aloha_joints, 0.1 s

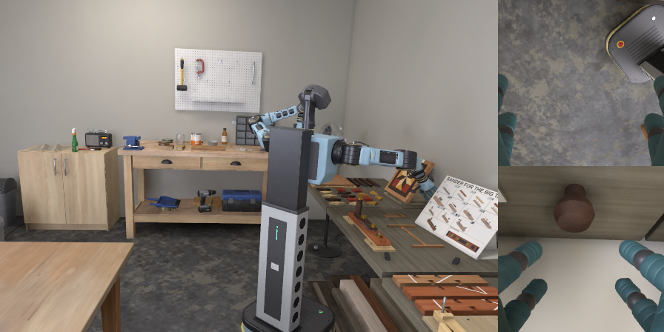R joints 85 49 -103 60 -122 55 159, 664 -491 107, 45 -42 -79, 67 74 -1, 60, tips 18 -38 131, 19 38 131, -19 39 131, -19 -38 131. L joints 116 62 -85 113 113 -110 105, 389 246 353, 0 0 -100, -65 -76 0, 112, tips 18 66 131, 19 -66 131, -19 -66 131, -19 66 131. Torso joints 681. Base. Camera -1463 -896 660, 75 63 -21, 65 -76 4
[2.024, 1.084, -1.478, 1.980, 1.976, -1.926, 1.837, 1.00, 0.018, 0.066, 0.131, 0.019, -0.066, 0.131, -0.019, -0.066, 0.131, -0.019, 0.066, 0.131, 1.480, 0.861, -1.792, 1.055, -2.124, 0.958, 2.778, 0.54, 0.018, -0.038, 0.131, 0.019, 0.038, 0.131, -0.019, 0.039, 0.131, -0.019, -0.038, 0.131, 0.681, 0.000, 0.000, 0.000]

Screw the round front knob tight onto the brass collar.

[2.024, 1.085, -1.478, 1.981, 1.978, -1.927, 1.838, 1.00, 0.018, 0.066, 0.131, 0.019, -0.066, 0.131, -0.019, -0.066, 0.131, -0.019, 0.066, 0.131, 1.463, 0.815, -1.792, 0.980, -2.160, 0.953, 2.852, 0.54, 0.018, -0.039, 0.131, 0.019, 0.038, 0.131, -0.019, 0.039, 0.131, -0.019, -0.039, 0.131, 0.681, 0.000, 0.000, 0.000]
